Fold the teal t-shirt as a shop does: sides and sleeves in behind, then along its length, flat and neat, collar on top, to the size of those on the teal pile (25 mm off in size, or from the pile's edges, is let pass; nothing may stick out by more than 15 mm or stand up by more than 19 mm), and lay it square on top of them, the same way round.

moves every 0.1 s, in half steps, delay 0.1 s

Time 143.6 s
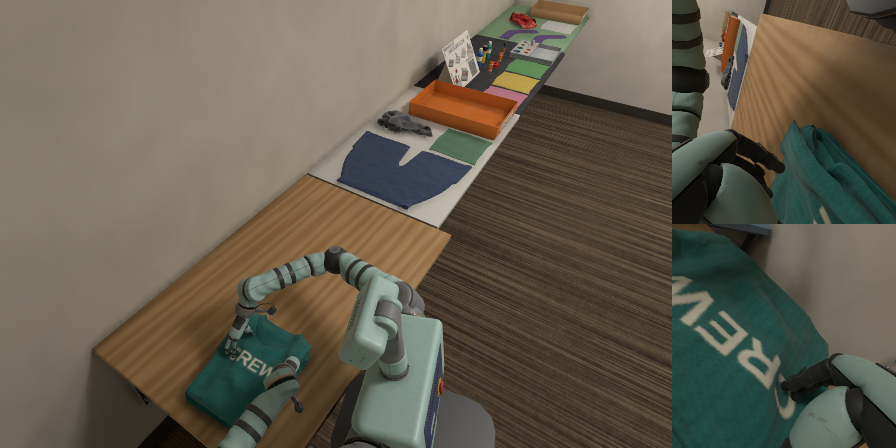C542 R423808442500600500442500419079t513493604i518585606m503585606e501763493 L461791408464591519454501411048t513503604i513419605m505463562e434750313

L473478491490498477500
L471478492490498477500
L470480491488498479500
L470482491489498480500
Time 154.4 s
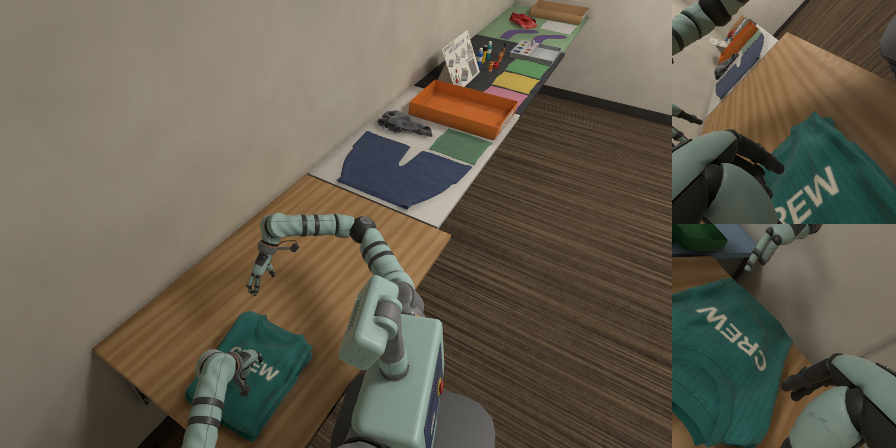C542 R441773477500600500442500419079t513493604i518585606m503585606e524742507 L441779402500600500457500410048t513502604i512419605m505463562e435740309

R490504487
R482508481500498500500
R477512475500498500500
R472516471500496500500
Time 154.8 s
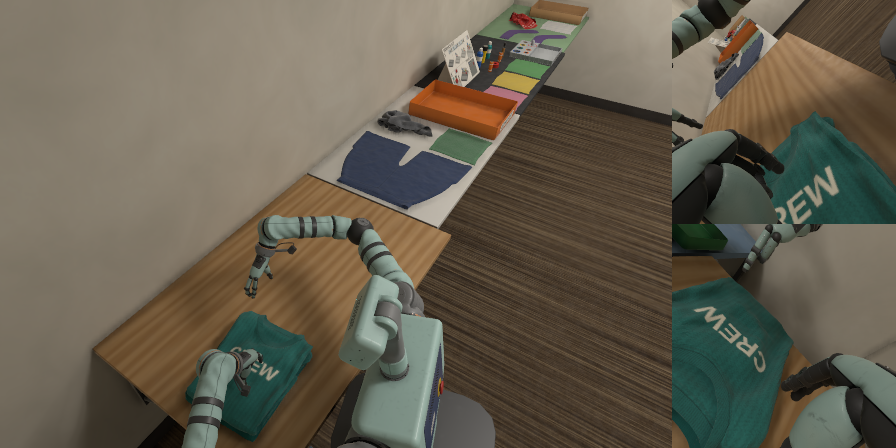C542 R438775474500600500443500418079t513493604i518585606m503585606e519744505 L442779402500600500457500410048t513502604i512419605m505463562e435740310

R468520469500496500500
R468520466501496502500
R468520466501496502500
R468520469501494502500
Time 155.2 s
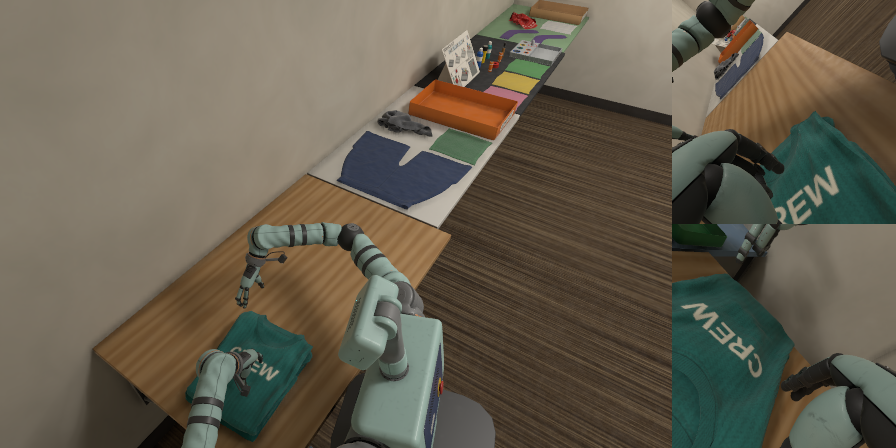C542 R431780467500600500446500416079t513493604i518585606m503585606e511748501 L442779402500600500457500410048t513502604i512419605m505463562e435740310

R468520469500494500500
R470522468500496500500
R470522468501496502500
R470522468500496503500
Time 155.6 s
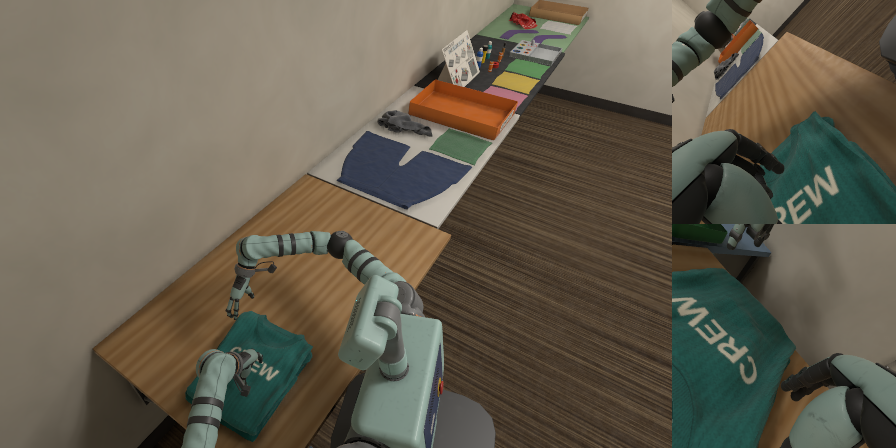C542 R423785461501600500449500414079t513493604i518585606m503585606e502751496 L442779402500600500457500410048t513502604i512419605m505463562e435740309

R471524470500496503500
R474526470500496500500
R475530471500496500500
R480536475
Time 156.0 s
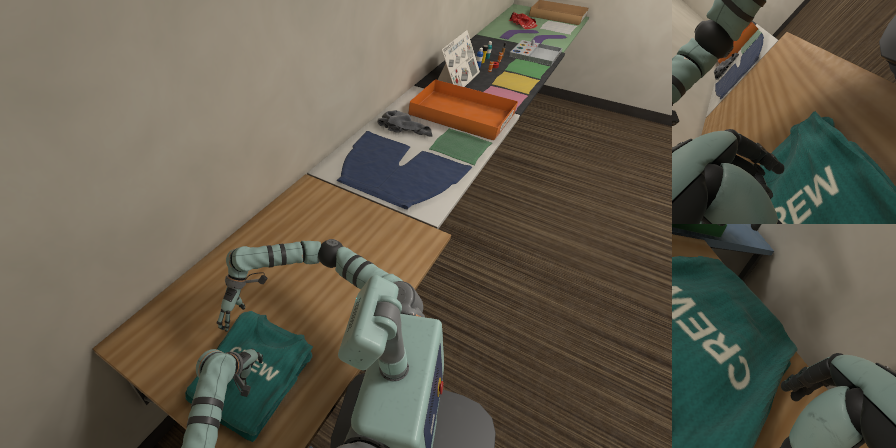C542 R416791454501600500452500412079t513493604i518585606m503585606e495755489 L442779402500600500457500410048t513502604i512419605m505463562e435740309

R485540478501498502500
R496542485
R504544489
R508542494
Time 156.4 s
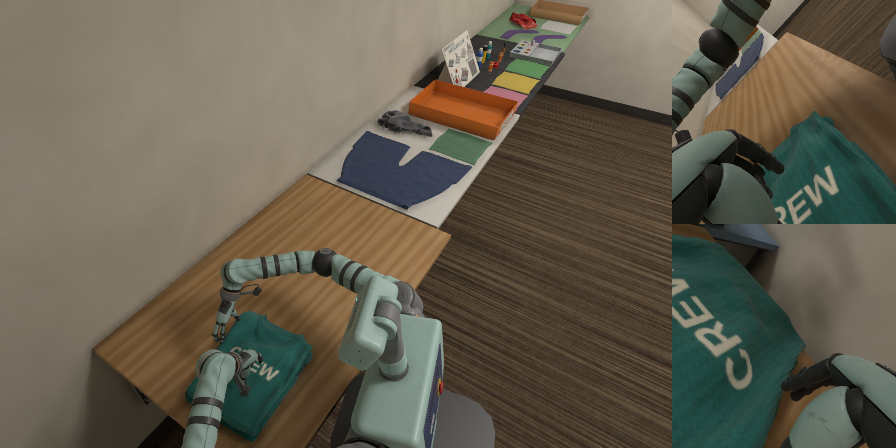C542 R413801450500600500453500412079t513493604i518585606m503585606e494760486 L441779402500600500457500410048t513502604i512419605m505463562e435740309

R511536494
R509528495
R508518497
R506508498
